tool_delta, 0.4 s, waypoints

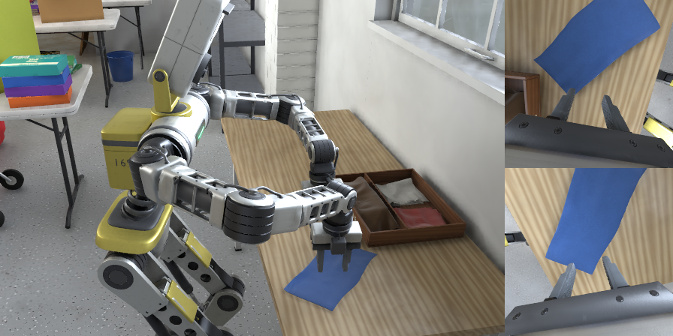R 192 777 963, 1 100 9, 100 -2 3, 50. L 191 776 1150, 6 99 -12, -100 5 -4, 50. Base. Camera 866, 0 47 89, 100 0 0

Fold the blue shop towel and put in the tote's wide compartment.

R507527506509508468507 L518512506502504468507
